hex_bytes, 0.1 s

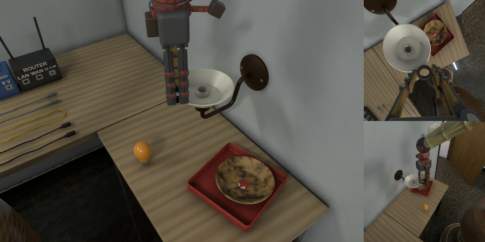R -30 372 500, -1 100 -1, 12 0 -99, 42. Camera 662, -3 68 73, 100 5 0

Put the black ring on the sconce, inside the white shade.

8D87738017FD81171AB9B
